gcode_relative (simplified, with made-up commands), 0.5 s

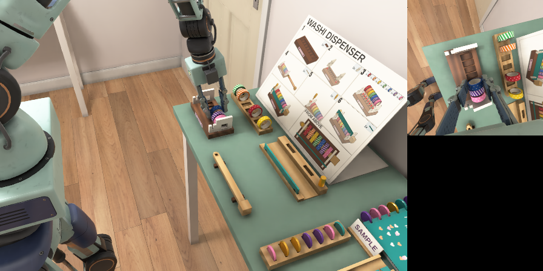R 519 240 55, 21 -1 -98, 98 -1 21, 40. Base. Camera 212 -503 672, 25 70 -67, 94 -34 0

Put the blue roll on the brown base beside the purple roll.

G91 G1 X-0.1 Y-0.5 Z0.5 A0.0 B0.0 C0.0 S37.8
